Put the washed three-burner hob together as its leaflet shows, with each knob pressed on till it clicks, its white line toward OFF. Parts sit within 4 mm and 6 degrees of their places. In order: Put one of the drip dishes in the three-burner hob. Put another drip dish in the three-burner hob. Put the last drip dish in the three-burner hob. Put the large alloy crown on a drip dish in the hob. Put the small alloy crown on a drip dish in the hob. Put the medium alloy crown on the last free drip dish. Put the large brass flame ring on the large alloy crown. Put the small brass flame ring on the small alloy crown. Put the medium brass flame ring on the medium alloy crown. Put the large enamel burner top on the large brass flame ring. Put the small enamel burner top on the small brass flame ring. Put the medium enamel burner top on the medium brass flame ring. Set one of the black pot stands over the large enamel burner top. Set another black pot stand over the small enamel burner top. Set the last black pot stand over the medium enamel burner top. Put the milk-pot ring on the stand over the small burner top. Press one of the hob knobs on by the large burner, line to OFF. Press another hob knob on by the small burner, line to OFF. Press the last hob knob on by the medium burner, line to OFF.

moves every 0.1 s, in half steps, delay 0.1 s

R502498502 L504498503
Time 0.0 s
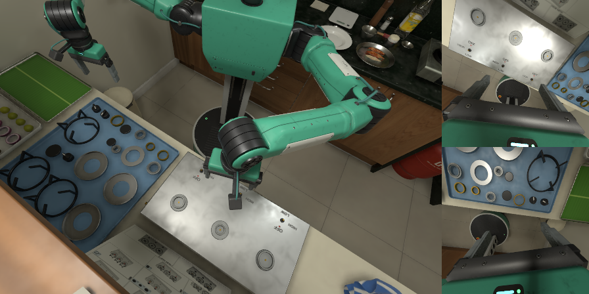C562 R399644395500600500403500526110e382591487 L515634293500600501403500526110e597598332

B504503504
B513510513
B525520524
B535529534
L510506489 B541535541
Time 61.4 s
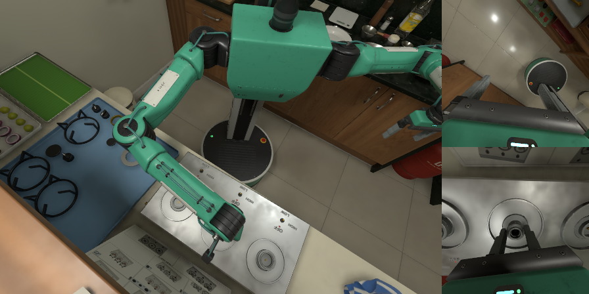C562 R513688267500600501406500534038e444635329 L678651344500600501400500506110e717626423

R498506502e502500498
R500502502
hold
hold
R498502502500500500515
hold
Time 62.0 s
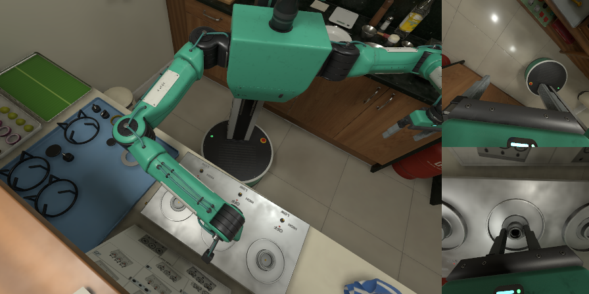C562 R513689267500600501406500534039e444634329 L678651344500600501400500506110e717626423

hold
hold
R497490504
R497476504
R490462513
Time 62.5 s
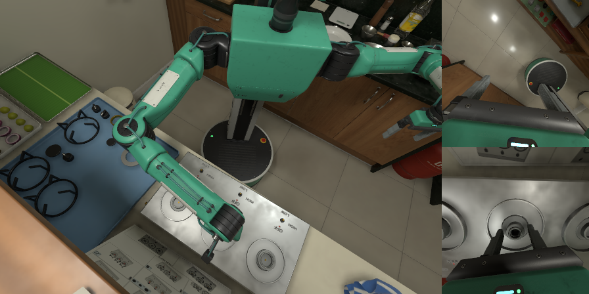C562 R513688267500600501406500534053e444634329 L678651344500600501400500506110e717626423

R477452527
R458458548500500500511
R438472569
R425488583
R421498588e417496571
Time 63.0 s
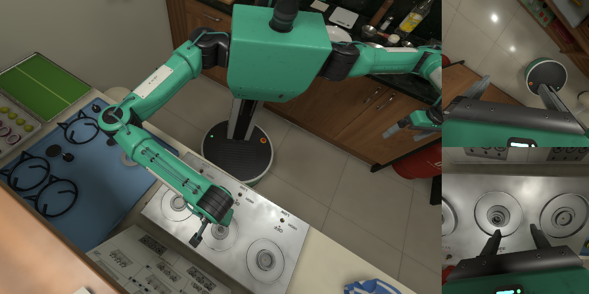C562 R501679280500600500406500534064e429631339 L678651344500600501400500506110e717626423

R421504588502502498500
R423506587
R423508587
R423508589
R423510589
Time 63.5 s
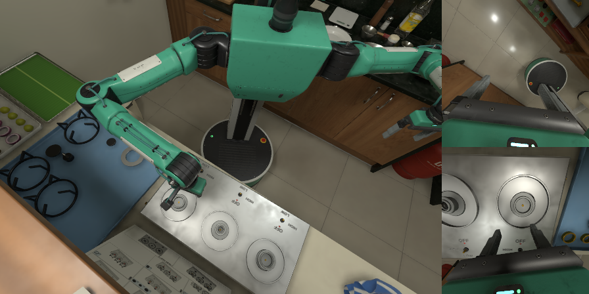C562 R480681303500600500406500535064e409631362 L678651344500600501400500506110e717626423

R423510589
R423508587500502500500
R423510587
R423514585
R423518587
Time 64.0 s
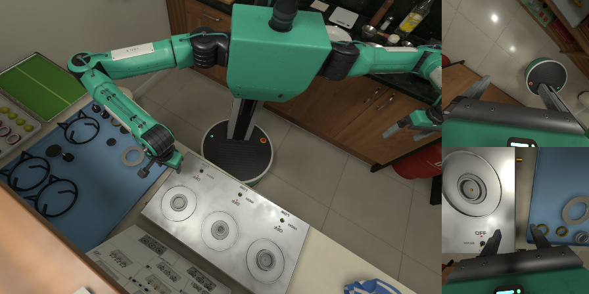C562 R460684325500600500406500535064e396628393 L678651344500600501400500506110e717626423

R425518585
R425520585
R425522585
R427522585502502500500e506468623
R427522585e515470618
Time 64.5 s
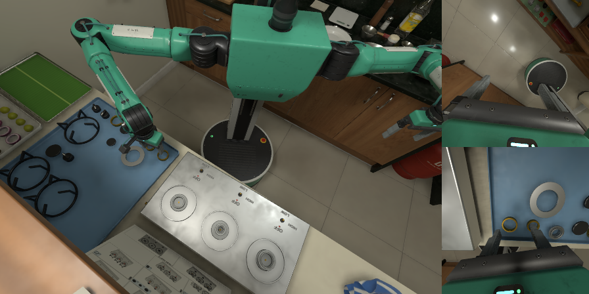C562 R440689347500600500407500536064e394620427 L678651344500600501400500506110e717626422

R427522585500502498500e523466619
R430520578e527464604
R438520569e529472584
R452516555
R468508537
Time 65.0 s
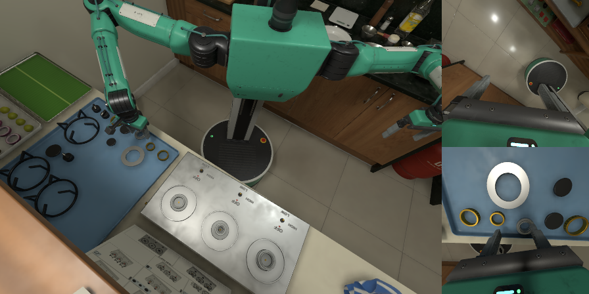C562 R423695366501600500407501537064e401612452 L678651344500600501400500506110e717627422

R480504523
hold
hold
hold
hold
hold
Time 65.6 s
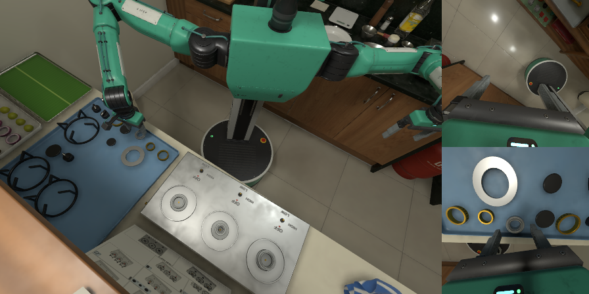C562 R421696369501600500407500537064e402611455 L678651344500600501400500506110e717626422

R502500502
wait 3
R502518502500500502500
R504536503
R504542503
R500536502
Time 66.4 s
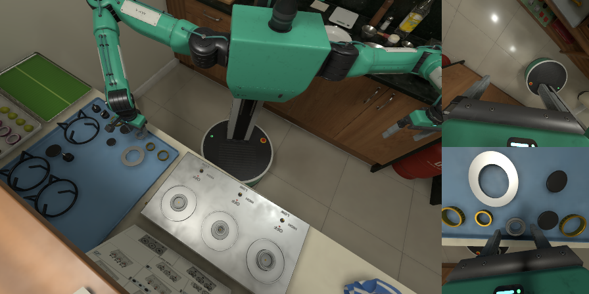C562 R421702369500600500407500537064e401611452 L678651344500600501400500506110e717626422

R500524502
R500512502
R500504502
hold
hold
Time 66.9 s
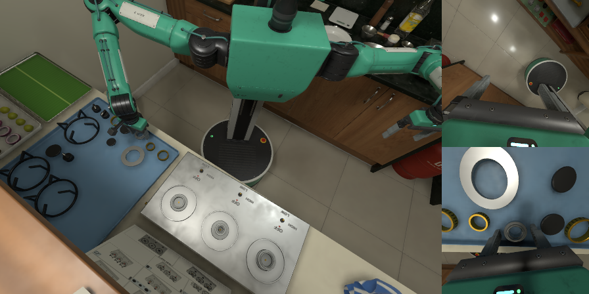C562 R421706369500600500407500537064e400611450 L678651344500600501400500506110e717626422

R502498500498500500460
R502498500498500500460
R500498502500500500460
R500500502500500500490
R500500502500500500490
R500500502500500500490
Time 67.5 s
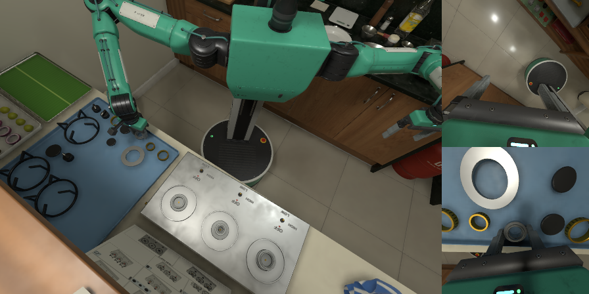C562 R421706369500600500407500537048e400611451 L678651344500600501400500506110e717626422

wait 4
R500486502
R502470500e504502513
R507450493e504504511
R513438480e500510502
R532446453
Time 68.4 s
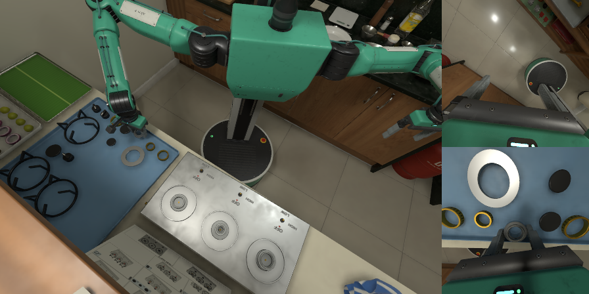C562 R422698368500600500407500537048e401612452 L678651344500600501400500506110e717626422

R551460425
R559472410
R559476410500498500500
R559476412
R559476412
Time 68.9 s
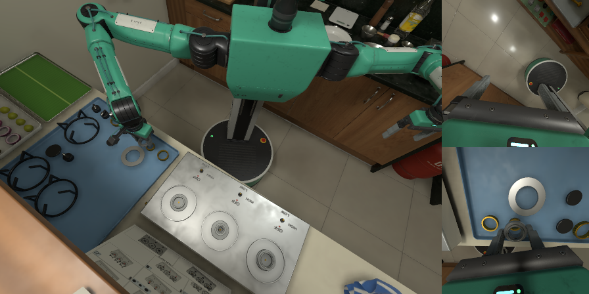C562 R436689348500600501407500536048e394620426 L678651344500600501400500506110e717626422

R559474410
R561476411
R561476413498498502500e512520380
R561476413e520512382
R559478410
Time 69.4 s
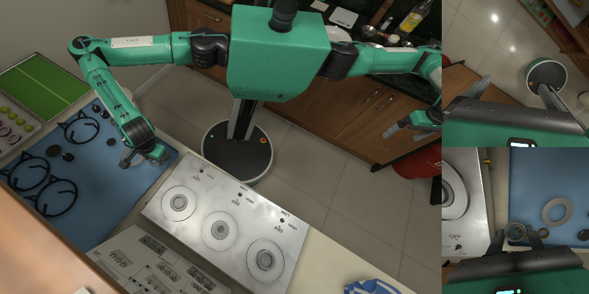C562 R452683324499600500406499535048e396627394 L678651344500600501400500506110e717626422

R559482412500498500500
R561488411
R559492412
R553496422
R545498435
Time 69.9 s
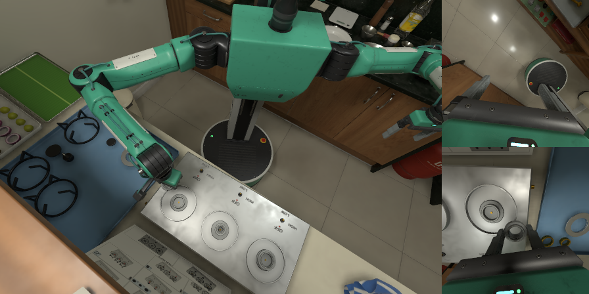C562 R468680300499600501406499534048e406630366 L678651344500600501400500506110e717626422

R532500453
R519498469
R509498485
hold
hold
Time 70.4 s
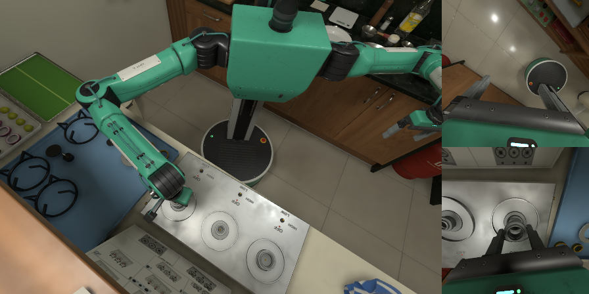C562 R474680290499600500406499534048e412631358 L678651344500600501400500506110e717626423

hold
hold
hold
R497498504
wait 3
R500516502500498500500
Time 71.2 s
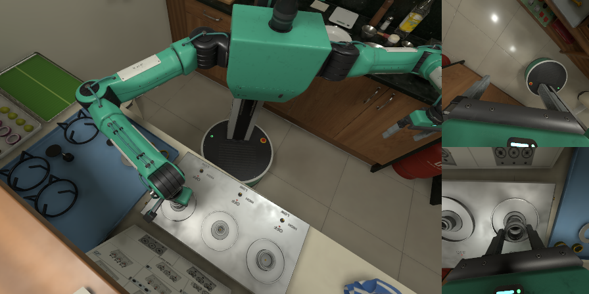C562 R474680290500600500406500534048e411631359 L678651344500600501400500506110e717626423

R502530502e500504500
R502530502
R500518500
R500514502
R500512502
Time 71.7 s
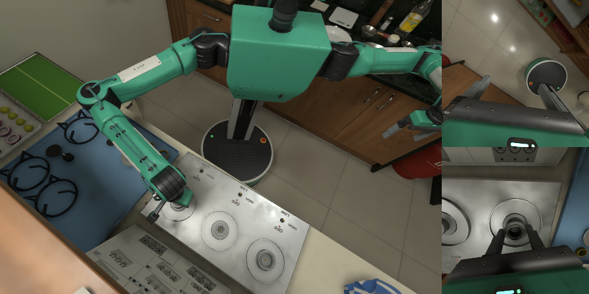C562 R474686290499600500406499534048e412633359 L678651344500600501400500506110e717626422

R500512502
R500510502
R498506502
R498502502
R500502502
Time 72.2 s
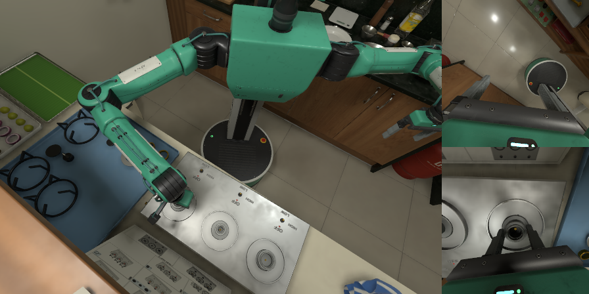C562 R474689290500600500406500534048e412634359 L678651344500600501400500506110e717626422

hold
hold
R498498502
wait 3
R500498502500500500515
hold
hold
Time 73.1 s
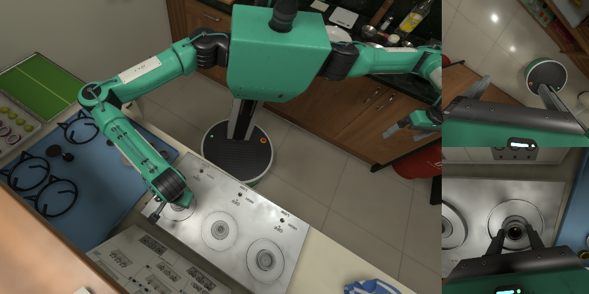C562 R474689290500600500406500534063e412634359 L678651344500600501400500506110e717626422

hold
R500494502
R499484504
R494470509498498500500
R482458521498496500500
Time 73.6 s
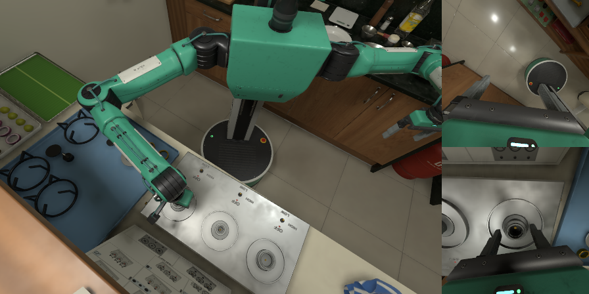C562 R474686291500600500406500533063e411632359 L678651344500600501400500506110e717626422

R465456539500496498504
R447468562500494498500
R434484578500492500500
R429496584502490500500
R429502584502490500500
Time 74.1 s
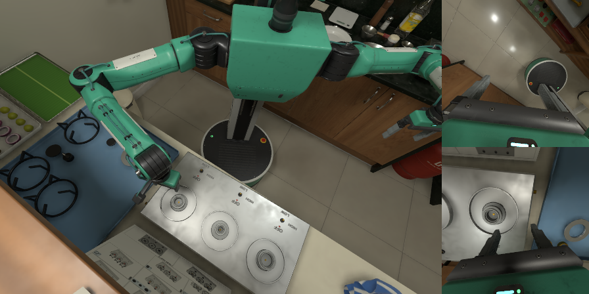C562 R460679306500600500404500527067e401629378 L678651344500600501400500506110e717626423

R432510582500490500500
R430516582500490500500
R430516582502490498500
R432516582502492498500
R432516582500492500500
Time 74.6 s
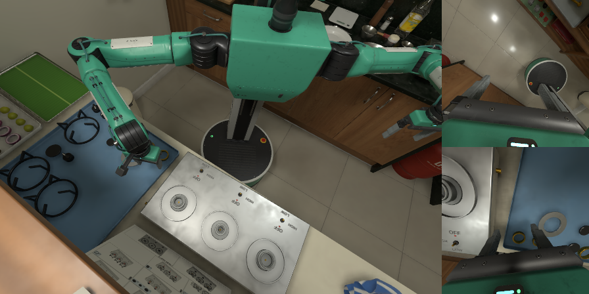C562 R442683328501600500402501518067e394625408 L678651344500600501400500506110e717626422

R432518582500490500500
R432518582500490500500
R432518582500490500500e511476605
R430516582500492500500
R430516582500492500500
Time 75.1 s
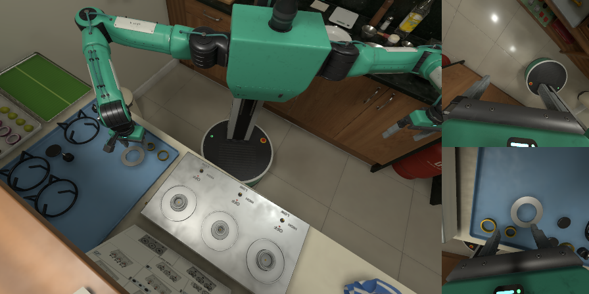C562 R423688349501600499400501509067e396618437 L678651344500600501400500506110e717626422

R431518584502490500500
R432518582500490500500
R432518582500492500500
R432516582500492500500e536478575
R432516582500490500500e536484565
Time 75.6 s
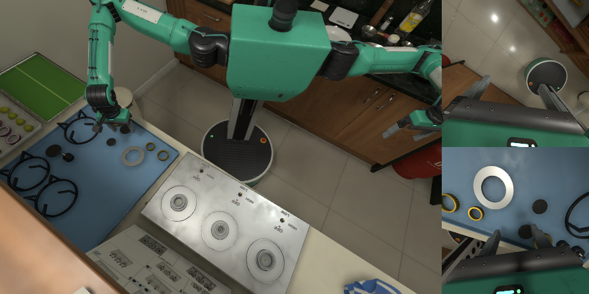C562 R405693370501600500400501501067e404610459 L678651344500600501400500506110e717626422

R434516578500490500500e535486560
R442514569500492502500
R454512555500494502500
R467508539502496500500
R480504525
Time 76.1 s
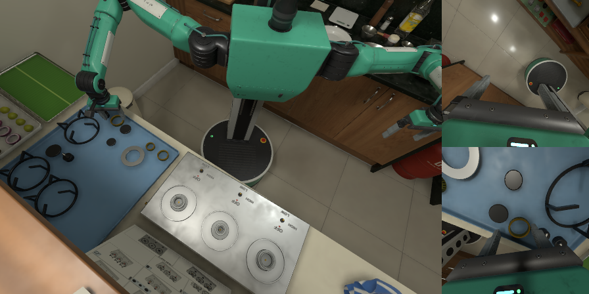C562 R391696386501600500400500494067e411607470 L678651344500600501400500506110e717626422

hold
hold
hold
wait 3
R502498500
hold
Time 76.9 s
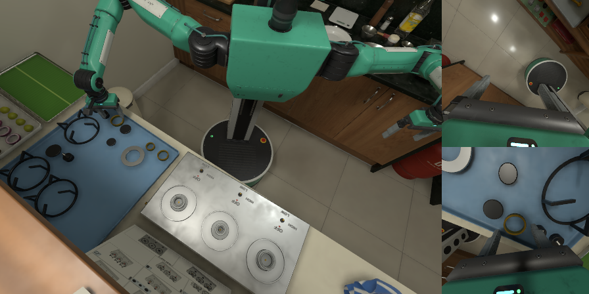C562 R390697388500600500400500494067e412607471 L678651344500600501400500506110e717626422

hold
hold
R501518504
R501534506
R501542504e491510490
R500540502e491512490
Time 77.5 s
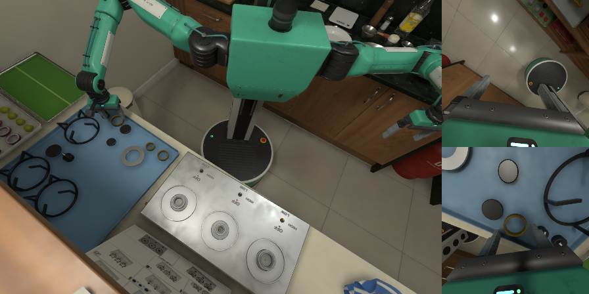C562 R390701388501600500400501494067e410608469 L678651344500600501400500506110e717626422

R500528500498500502500
R500514500
hold
hold
hold
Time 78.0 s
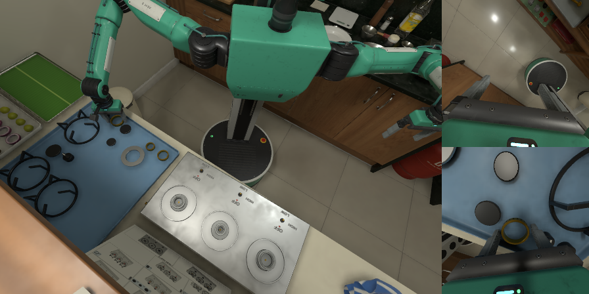C562 R390707388500600499400500494067e410609468 L678651344500600501400500506110e717626422

R500498502502500500460
R502498502502500500460
R502498502500500500490
R500498502500500500490
R500498502500500500490
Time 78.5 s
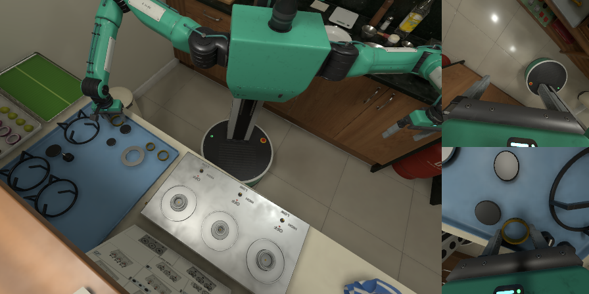C562 R390707388500600500400500494059e410608468 L678651344500600501400500506110e717626422

hold
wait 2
R500484500
R502468498
R509450493
R521440483500502500500e507498509
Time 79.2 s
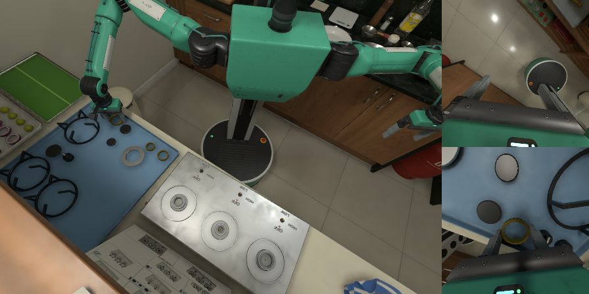C562 R391702388500600500400500494059e411607470 L678651344500600501400500506110e717626422

R547448459500504500500e493502491
R569464436500504500500e477510468
R581478426500504500500e467514452
R581482424500506500500e463518439
R583482427500506498500e462522433
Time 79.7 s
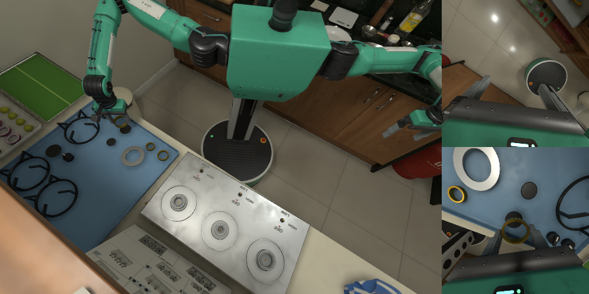C562 R406692374499600500400499498059e405610461 L678651344500600501400500506110e717626422

R583480429500506498500
R583480427498506500500
R583482427498506500500
R583482427500506500500
R583480427500506500500
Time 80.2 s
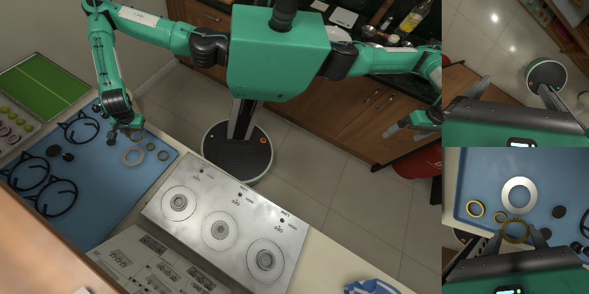C562 R428688355500600500400500504059e396617437 L678651344500600501400500506110e717626422

R583480427500506500500
R583480429
R581482428498504500500
R583480427498506500500
R583480427500506500500e515524371
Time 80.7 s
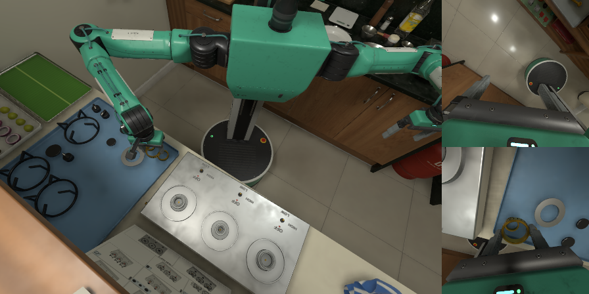C562 R450683335500600500400500509059e394626405 L678651344500600501400500506110e717626422

R583480429500506500500e525518372
R583482429498506500500e535512376
R583482429498506500500e542512379
R581482426498506500500e547512386
R583486427498506500500e555510389
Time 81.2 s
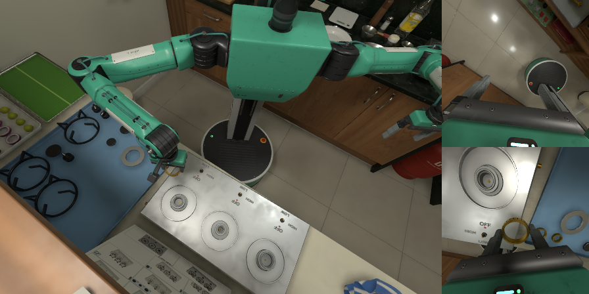C562 R472679315500600501401500514059e403630372 L678651344500600501400500506110e717626422

R583492427498506500500e560506396
R583496427500506500500
R583498429500506500500
R583498429498506500500
R581498428498506500500
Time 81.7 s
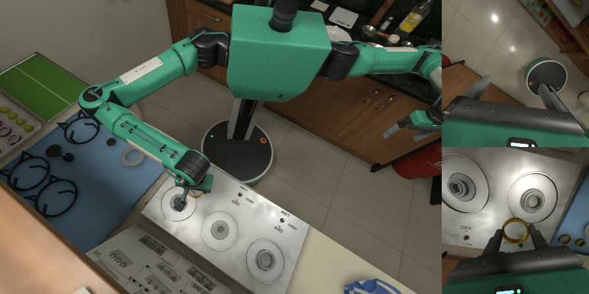C562 R494677295500600501402499520059e421631346 L678651344500600501400500506110e717626423

R581498426498506500500
R581498426498504500500e587494429
R581498426498504500500
R581496428498506500500
R581498426498506500500
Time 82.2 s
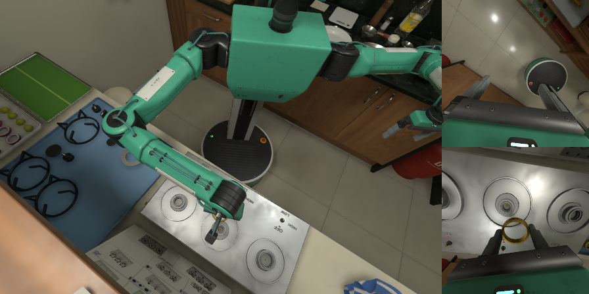C562 R517677275500600501403499525059e445631328 L678651344500600501400500506110e717626423

R581498426496506499500
R581498426496506499500
R579498426498506500500e614486462
R577498428498506500500
R570498434
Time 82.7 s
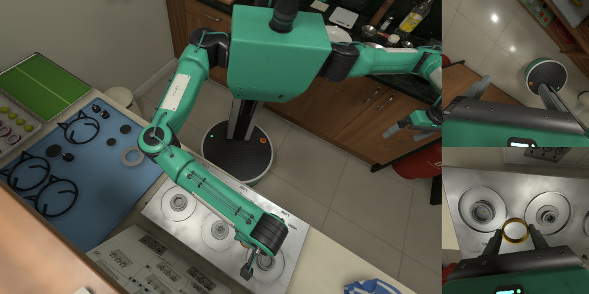C562 R539678255500600501405499531059e474629317 L678651344500600501400500506110e717627422

R557498447498504500500
R539498462498504500500
R525496474
R510496487
R501498496
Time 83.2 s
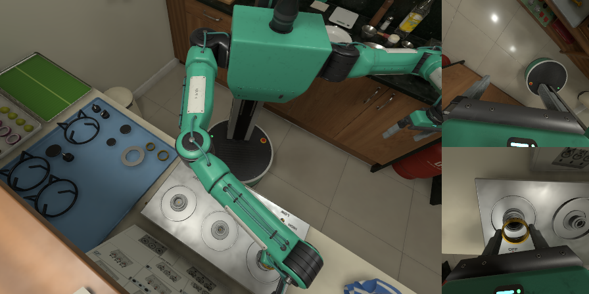C562 R552678244500600501406499533059e492627315 L678651344500600501400500506110e717627422

hold
hold
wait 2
R497496504
R495496505
hold
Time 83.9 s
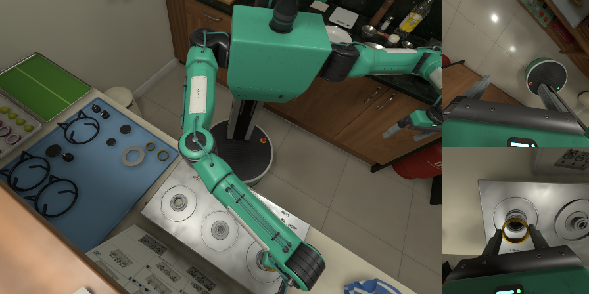C562 R552678244500600500406499533059e492627315 L678651344500600501400500506110e717627422

hold
hold
R498516502
R496532499498502498500
R496532501
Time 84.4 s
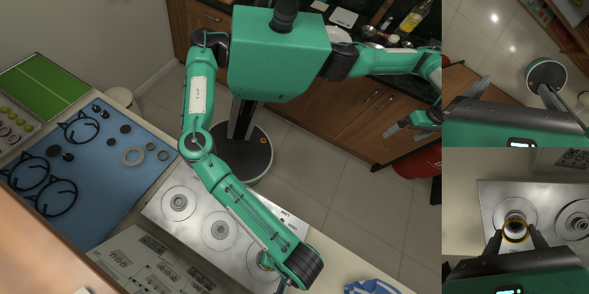C562 R552682244500600500406500534059e492629315 L678651344500600501400500506110e717627422

R496520501
R497512504500500500500
R497510504
R498506502
R498502502
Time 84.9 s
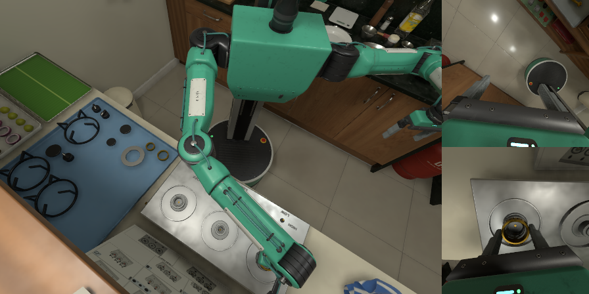C562 R551686243500600500406500534059e491632316 L678651344500600501400500506110e717627422

R499500504
R499500504
R498500502
hold
hold
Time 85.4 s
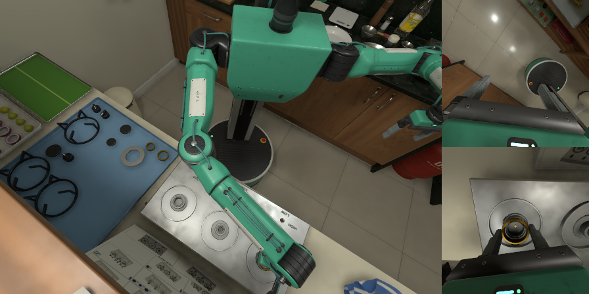C562 R551686243501600500406501534059e492632316 L678651344500600501400500506110e717627422

R498500502500500500515
hold
hold
hold
R497490504
R495476505e500482498
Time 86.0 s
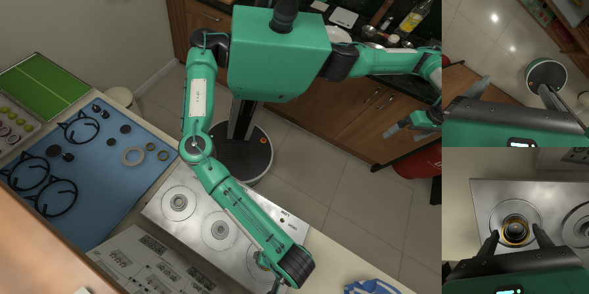C562 R551687243501600501406500534074e492632316 L678651344500600501400500506110e717627422

R486464514
R471458530
R449464548500500500480
R428474567
R416486577
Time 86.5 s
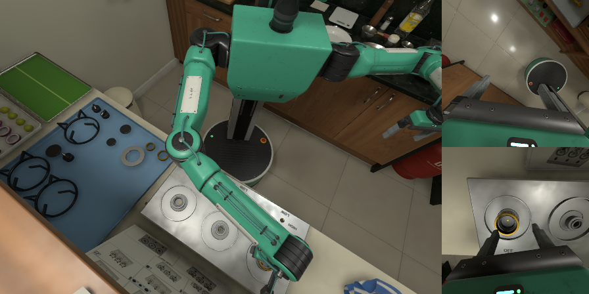C562 R544678251500600500406500534054e474629317 L678651344500600501400500506110e717626422

R413496583
R415500583502502500500e390504539
R415502583
R416502581
R415502583
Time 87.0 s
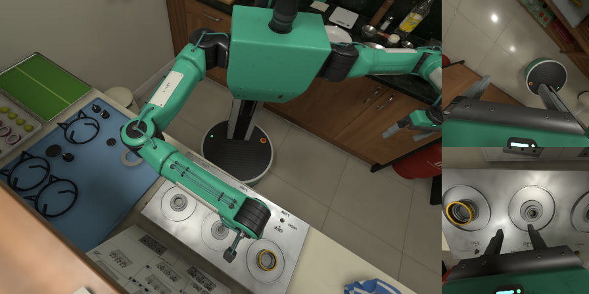C562 R522677271500600499406500535054e444631328 L678651344500600501400500506110e717627422

R413502583
R413502583
R416502581
R416502581e421496576
R414502581502502500500
